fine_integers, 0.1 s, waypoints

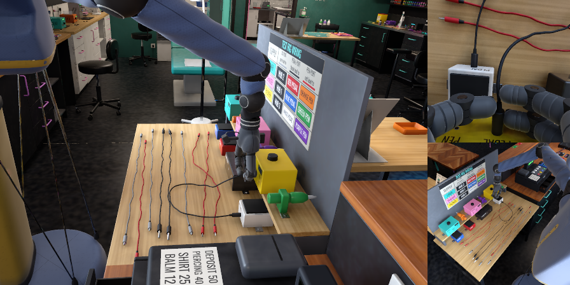R 741 -613 932, 1 0 -100, 19 98 0, 5, tips 0 -14 157, 15 10 160, -15 16 160. Base. Camera 304 -1469 1501, 32 85 -43, 94 -33 5
74106,-61303,93199,2955,31147,8,451,0,-1407,15742,1517,991,16020,-1517,1596,15991,0,0,0

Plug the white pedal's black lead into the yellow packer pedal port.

74097,-61228,93395,2925,31173,25,2252,0,-2391,15954,1517,2247,16013,-1517,2164,15994,-1,3,7
